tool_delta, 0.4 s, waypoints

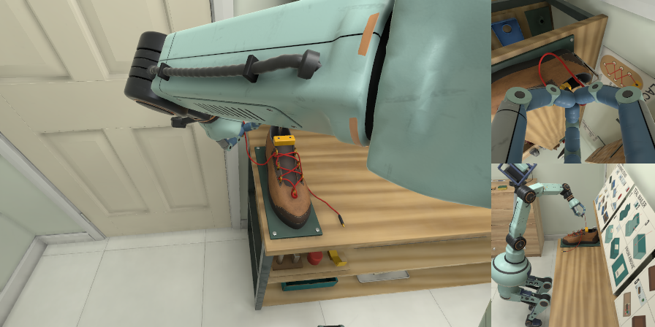R -5 298 400, 36 73 58, 39 -69 61, 1, tips 0 -6 130, 9 4 134, -9 4 134. Base. Head -5 46. Camera 1305, 0 72 70, 100 0 0

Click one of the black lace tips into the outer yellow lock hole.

R460529541489498501499t500505497i486493489m514493489 B501500500 E499500
